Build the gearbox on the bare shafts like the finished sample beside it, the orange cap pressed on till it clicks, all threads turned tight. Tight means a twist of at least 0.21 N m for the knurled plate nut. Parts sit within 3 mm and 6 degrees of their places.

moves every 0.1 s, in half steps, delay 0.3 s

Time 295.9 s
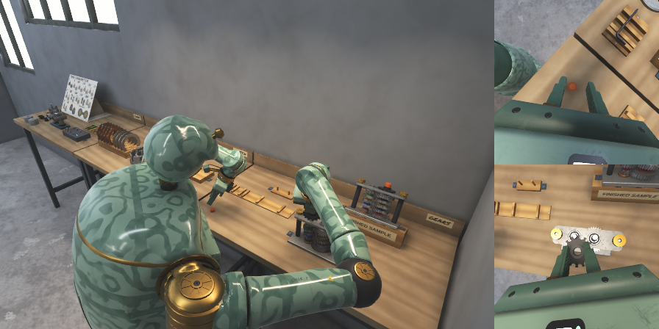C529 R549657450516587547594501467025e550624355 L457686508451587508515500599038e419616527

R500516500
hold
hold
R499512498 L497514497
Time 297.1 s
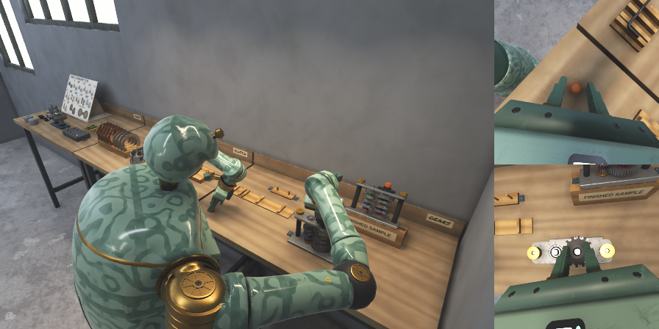C529 R561666452524586544588500453025e549630356 L457695507451587508515500599038e423618527

R500498500500500500510 L499498498500500500462
R500498500500500500509
hold
R499500498
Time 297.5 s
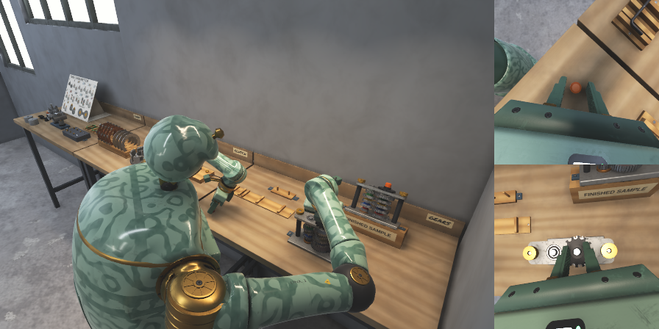C529 R561668452524586544588500453025e549631356 L457696507451587508515500599038e423618527

hold
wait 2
R499480498 L513492494500506500500
R501460494 L531484485500514500500
R507450474 L553474473500524500500
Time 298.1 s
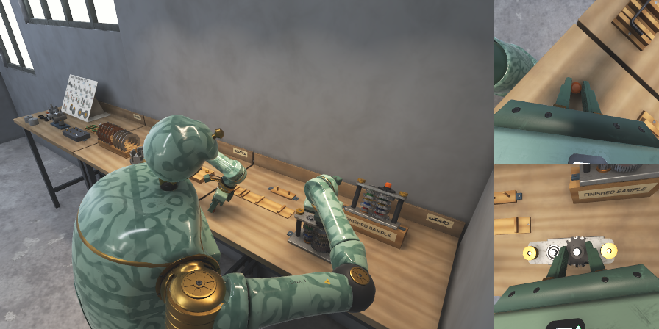C529 R561668452524586544588500453034e549631356 L457696507451587508515500599020e423618527

R516454446500500500526 L569466465500530500500
R523466417 L580460459500536500500
R527482400 L583460456499536498500
R530490394 L586458456499538498500
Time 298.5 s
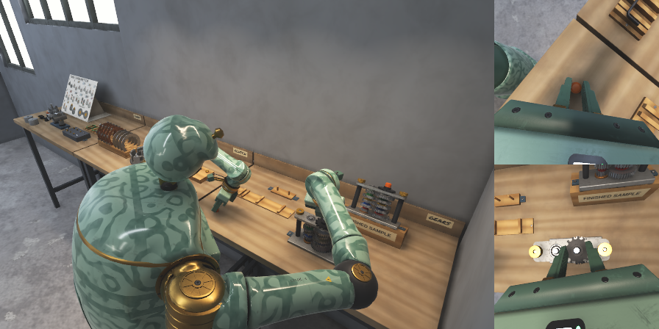C529 R561662450524586544588500453034e550627354 L463693504452587513525500597020e431617528

R530494394498500501500 L586458456500538500500
R531494392 L586458456500538500500
R530494391 L586460456500536500500
R526496396 L586460456499536498500
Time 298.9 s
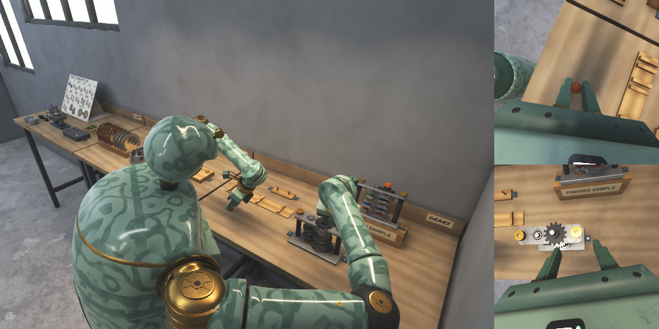C529 R566657433524586545588500452060e552626335 L478686496456587523547500588020e452611524

R525496407 L586458456499538498500
R520496427 L586458456499538498500
R514498450 L586460456502538499500e558488451
R507498477 L586460456502538499500
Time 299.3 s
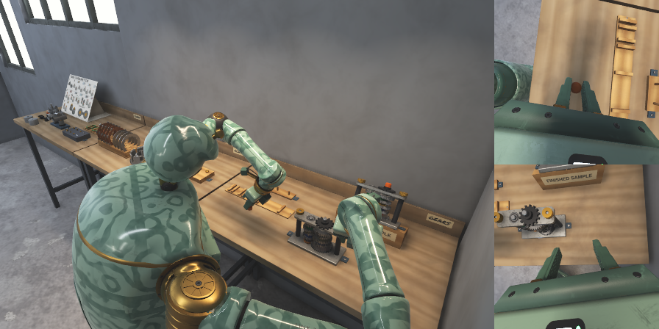C529 R573656408524586544588500452060e548626315 L499676485465587536571500570020e470604514

L587460455499538498500
L587460455499538498500
L587460455499538498500
L587460455502538499500
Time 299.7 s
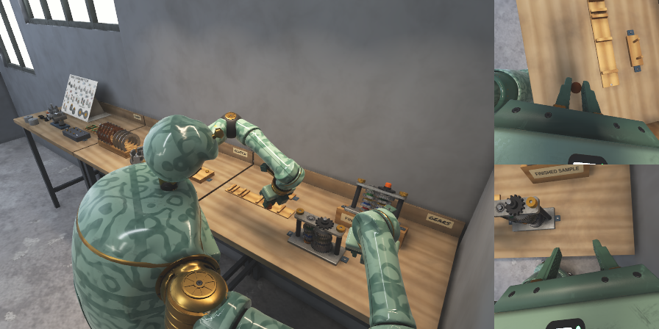C529 R576655397524586544588500453060e545626305 L517667475476586544588500548020e483601503

L586462456502536499500e538512446
L587466455500538497500e536514445
L587474458500538497500e531510444
L584488458500536497500e531526444
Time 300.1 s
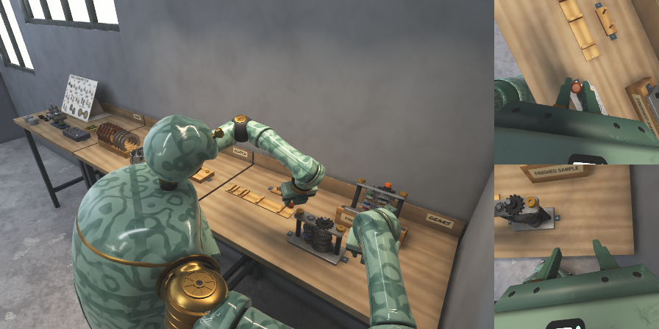C529 R576655397524587544588500452060e545626305 L536658465489587549598500522020e493600490

L575504459500532497500
L549522475500522497500
L524532491500512497500
L507524499499504498500
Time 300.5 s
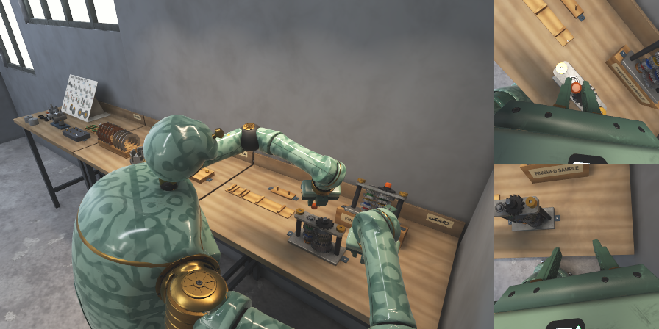C529 R576655397524587544588500452060e545626305 L554653455502587550600500495020e500603478

R497498500
hold
hold
hold
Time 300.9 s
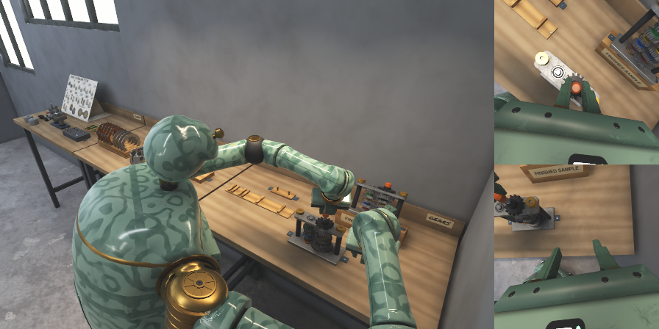C529 R576655397524587544588500453060e545626305 L561658452508587549599500484020e503611473

hold
L498500501
L497500503
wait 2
L499498498
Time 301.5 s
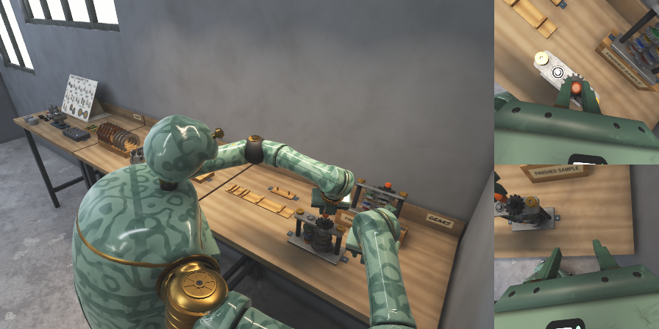C529 R576655397524587544588500452060e545626305 L561658452508587549599499485020e503611473

hold
L500504500
L502514499
L502522499
L502522499
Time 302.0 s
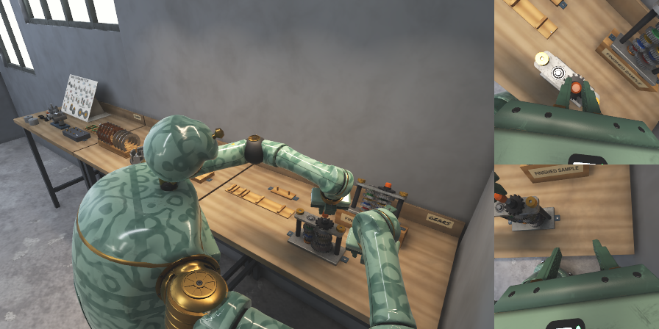C529 R576655397524587544588500452060e545626305 L561658452508587549599499485020e503611474

L500518500
hold
hold
hold
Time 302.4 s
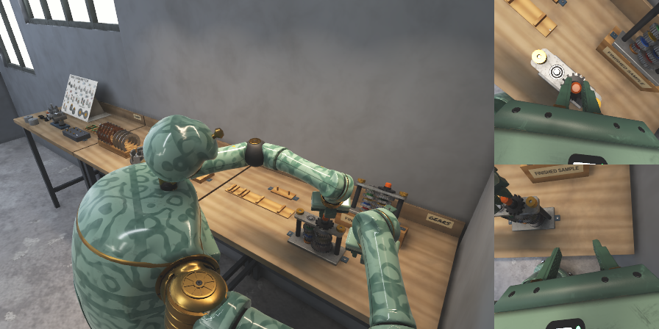C529 R576655397524587544588500452060e545626305 L561661452508586550599500485020e503613473

hold
L499502498500500500510
L499502498500500500509
hold
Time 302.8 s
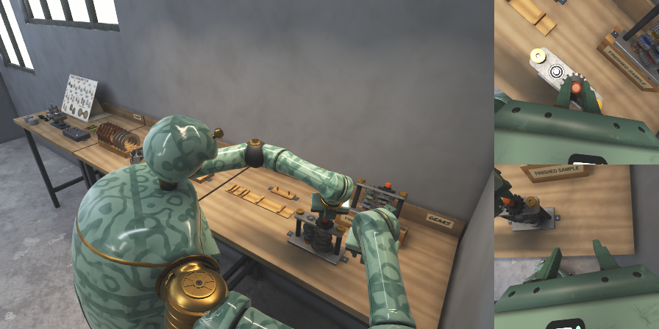C529 R576655397524587544588500453060e545626305 L561663452508586550599499485020e503614473

hold
L498492501
L498484501
L500476500
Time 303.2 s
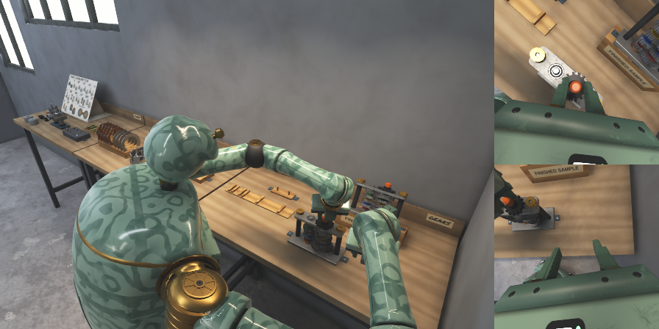C529 R576655397524587544588500452060e545626305 L561663452508586550599499485029e503614473

L500476500
L498482501
hold
hold
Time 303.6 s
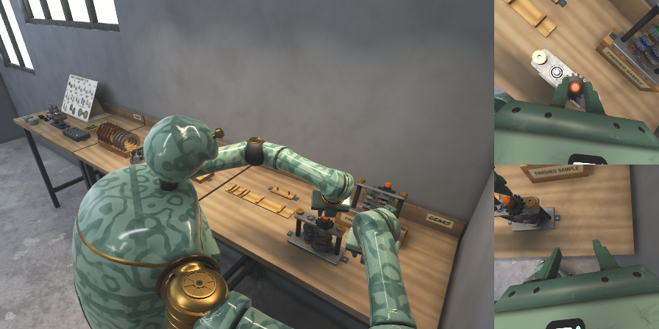C529 R576655397524587544588500452060e545626305 L561660452508586550599499485029e503612473

L499500498500500500471
hold
hold
hold
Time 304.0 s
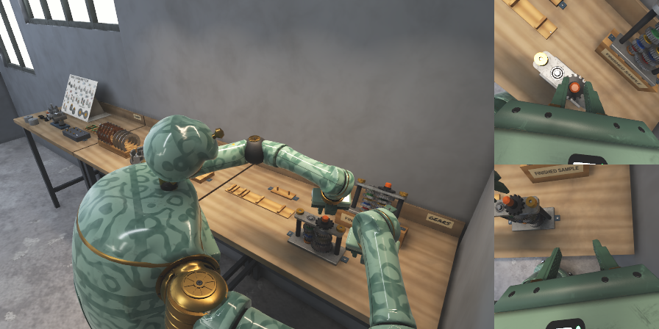C529 R576655397524587544588500452060e545626305 L561658452508587549599499485024e503611473

L500500500
L498510501
L500524503
L499530506
L499534506
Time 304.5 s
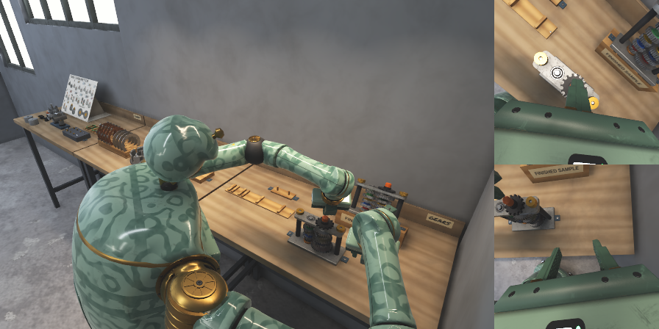C529 R576655397524587544588500452060e545626305 L561659452508587549599499485000e503611473

L501534507
L501530507
L500510503
L499484498498500504540
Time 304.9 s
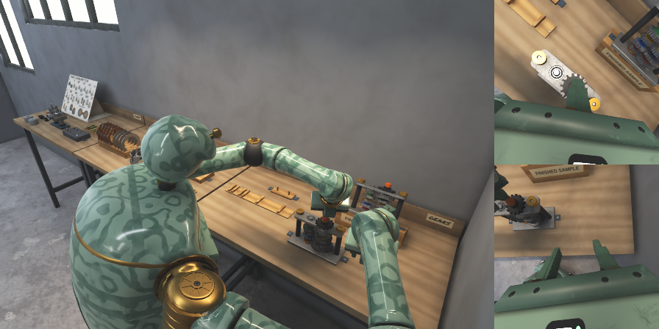C529 R575654396524586544588500452060e545626305 L561661452509586550599498484000e503613473

L497462493498500501540
L492448481499500498540
L482458455500500500526
L477474431
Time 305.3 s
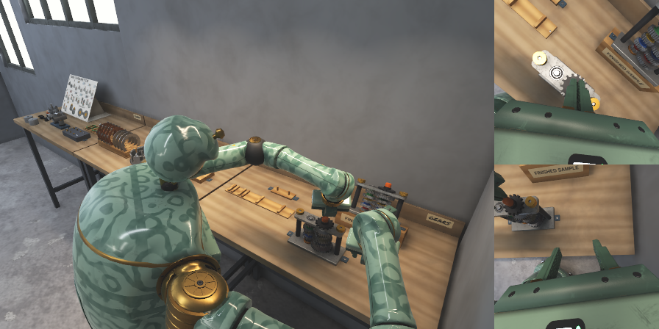C529 R576655397524587544588500453060e545626305 L561659452508586550599500485019e503612473

L473488416e510478448
L472494417
L475496428
L481496445
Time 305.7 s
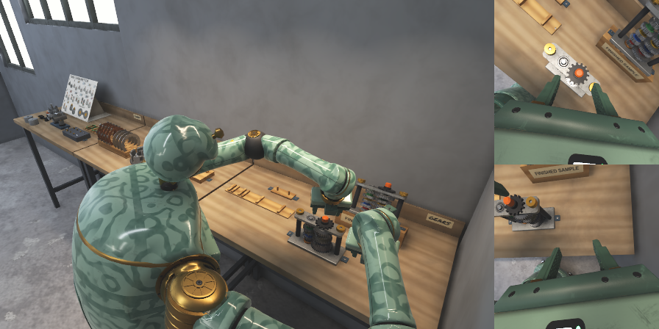C529 R576655397524587544588500452060e545626305 L558651441508586550599500484060e503604468

L488500469
L494500489
hold
hold
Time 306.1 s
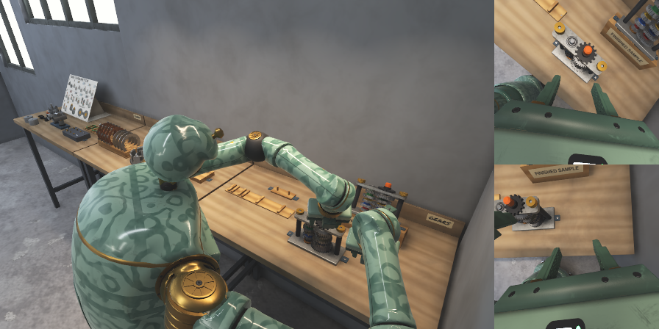C529 R576655397524587544588500452060e545626305 L553651428508586550599500484060e504600458

hold
hold
hold
hold
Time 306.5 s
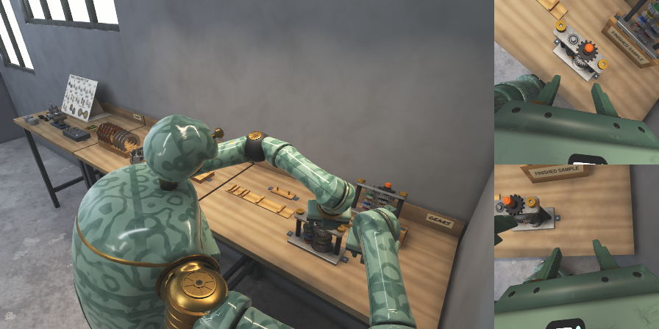C529 R576655397524587544588500453060e545626305 L553651427508586550599500485060e504600457

hold
hold
hold
hold
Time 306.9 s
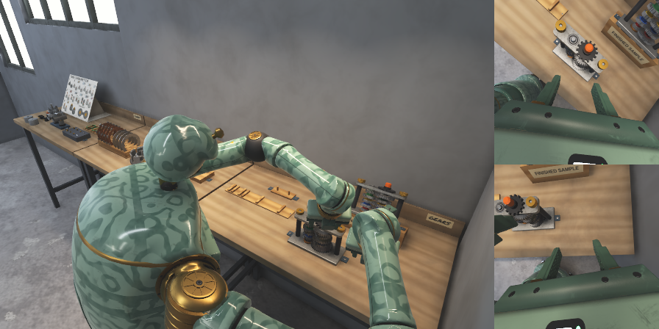C529 R576655397524587544588500452060e545626305 L553651427508586550599500485060e504600457

hold
hold
hold
hold
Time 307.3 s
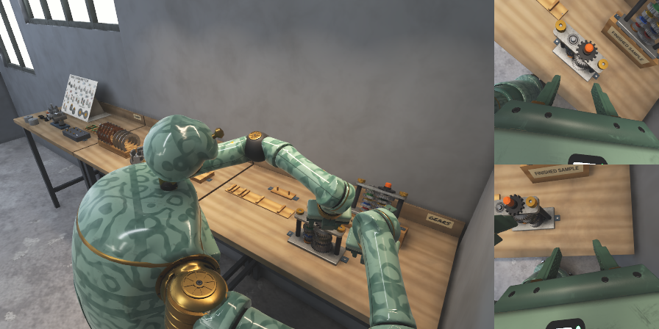C529 R576655397524587544588500452060e545626305 L553651427508586550599500485060e504600457

done
